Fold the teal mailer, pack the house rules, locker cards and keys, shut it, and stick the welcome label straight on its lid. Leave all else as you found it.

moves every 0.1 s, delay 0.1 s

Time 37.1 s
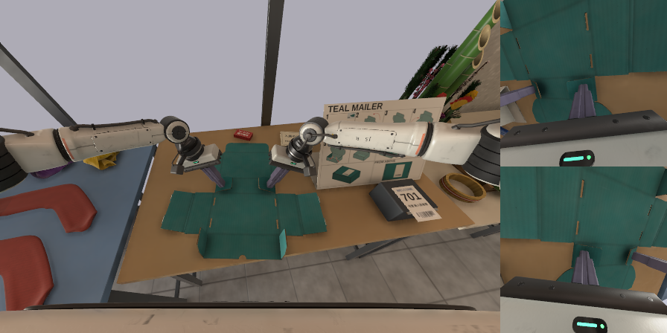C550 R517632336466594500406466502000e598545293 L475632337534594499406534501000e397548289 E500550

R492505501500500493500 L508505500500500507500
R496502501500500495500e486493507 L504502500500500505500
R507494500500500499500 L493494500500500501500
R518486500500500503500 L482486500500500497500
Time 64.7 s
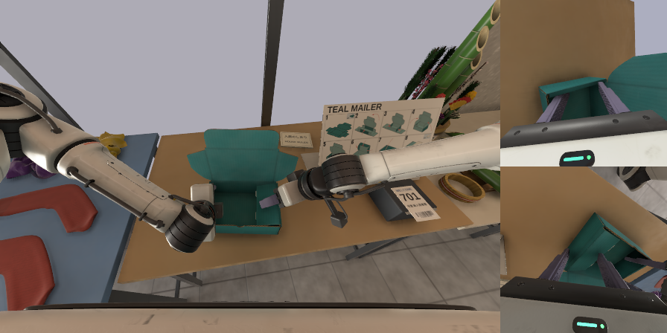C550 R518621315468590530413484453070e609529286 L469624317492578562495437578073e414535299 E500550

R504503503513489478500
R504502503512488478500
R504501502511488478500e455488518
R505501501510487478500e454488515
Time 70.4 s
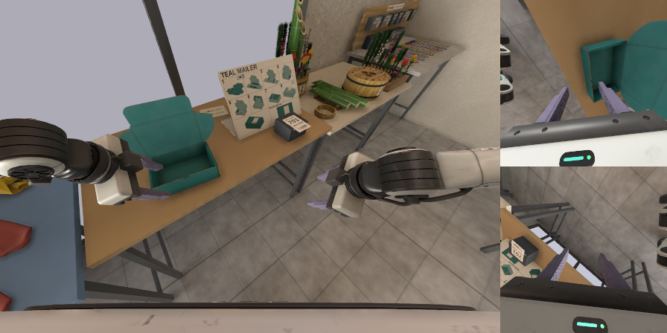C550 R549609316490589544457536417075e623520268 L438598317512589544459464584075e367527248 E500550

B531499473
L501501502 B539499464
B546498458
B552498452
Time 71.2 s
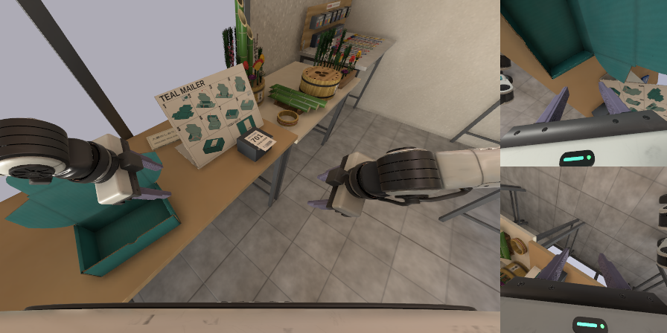C550 R550609316490589544457536417075e622520267 L438598317512589544459464584075e366526243 E500550

L501500500 B569496438
R501500500 B569496438
B567496439
B564496442
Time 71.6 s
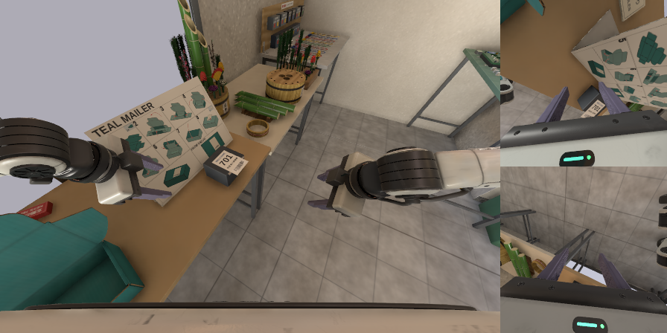C550 R550609316490589544457536417075e622520267 L439598317512589544459464584075e366526243 E500550

B559497446
B554498451
B548498457
L500499499 B541498464
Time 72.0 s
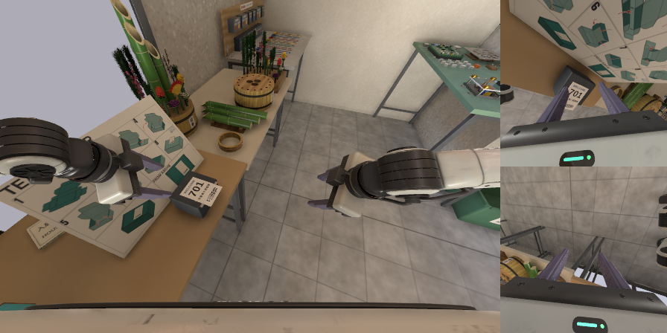C550 R550609316490589544457536417075e623520267 L439598317512589543459465584075e367526245 E500550

R500500500 L500499499 B533499471
B524500478
R499499499 B514500486
R499499499 L499499498 B506500494
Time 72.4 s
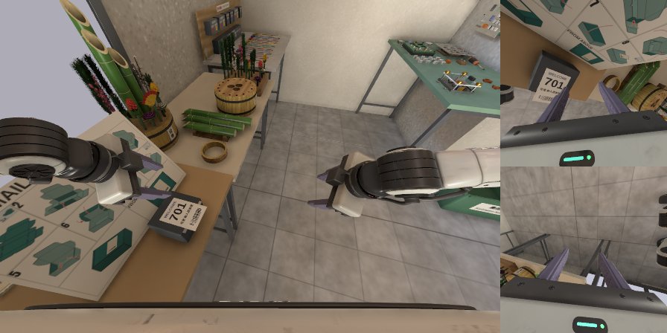C550 R550609316490589544457536417075e623520268 L438598317512589543459465584075e367526248 E500550

L499499498
hold
hold
hold
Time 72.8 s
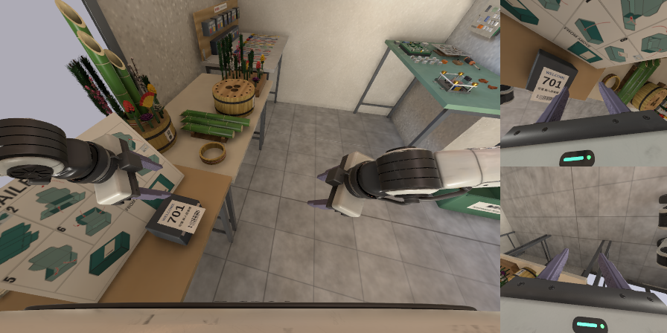C550 R549609316490589544457536417075e623520268 L438598317512589544459464584075e367527249 E500550

L489478503495486493511
L478456504490472486500
L475446504489467483500
L476447505488467484500
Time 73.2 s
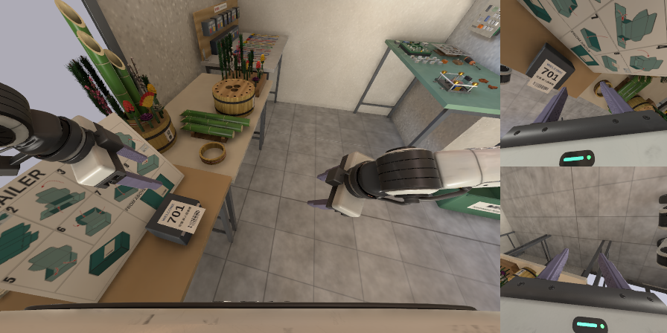C550 R549609316490589544457536417075e623520268 L432586318513591539434479572086e366526245 E500550

L476447506488466484500
L476447506488466484500
L474450506489467484500e503487501
L472455507489467484500e503487501
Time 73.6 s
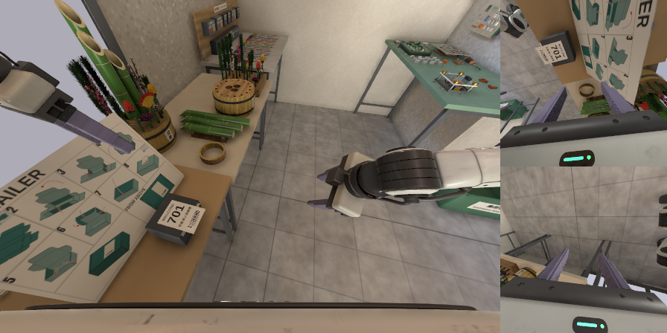C550 R549609316490589544457536417075e623520268 L421563320519593530405509531086e366523243 E500550

L466465508488466487500e503489503
L459476510487466490500e504490506
L452487512486466492500e504492507
L447497512485465493500e505492510
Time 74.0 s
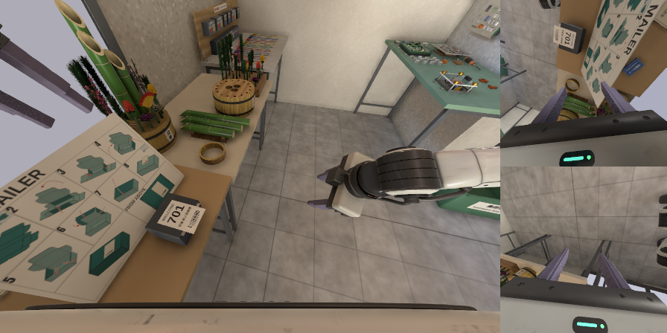C550 R549609316490589544457536417075e623520268 L405549324523594524407529478086e367518244 E500550

L448508512485465494500e505494511
L453518511486465496500e504497510
L461530510489463498500
L467541508492462501500
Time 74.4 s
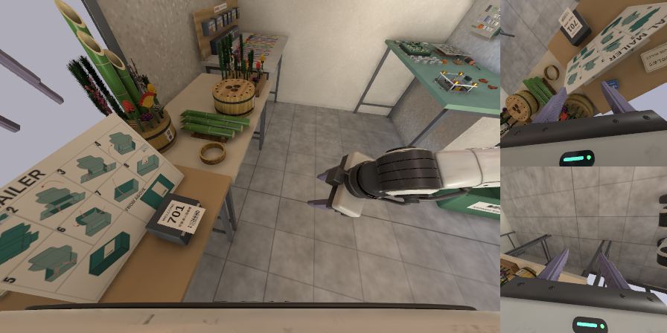C550 R549609316490589544457536417075e623520268 L384554329522596515435526429086e369516248 E500550

L472550506493462503500
L476555506494462503500
L478557505494462502500
L478556504494462502500e500507505
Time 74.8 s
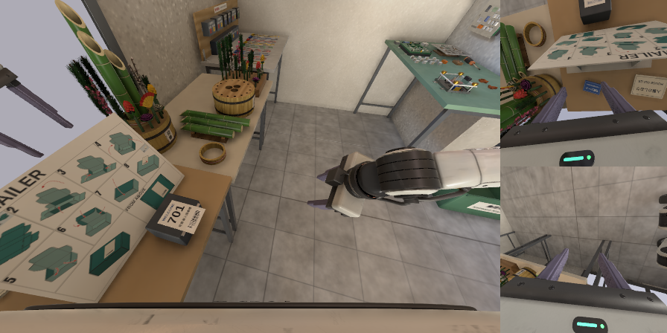C550 R549609316490589544457536417075e623520268 L373576331512598514485515402086e367521248 E500550

L478556504493462502500e503507510
L479555504494462502500e504510516
L479556503494462502500e505513519
L480554503494463501500
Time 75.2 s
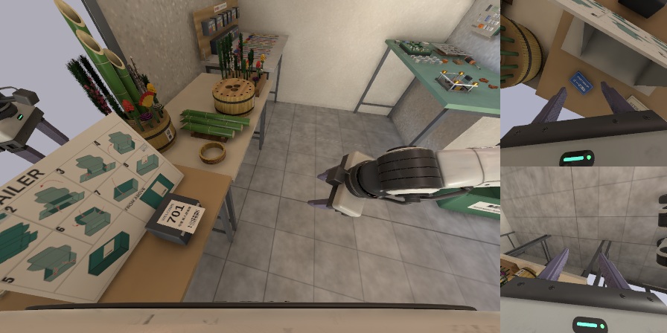C550 R549609316490589544457536417075e623520268 L363600333503600507540505409086e368525253 E500550

L484545503495469501500
L488533502496477502500
L494517501498488501500
L498506500500496500500
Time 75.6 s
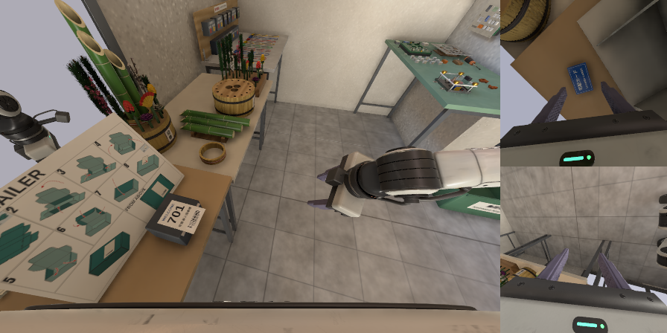C550 R549609316490589544457536417075e623520268 L357618334500600499574500433086e372531262 E500550

L500500501
hold
L500501501500500500500
L501513505500494500500
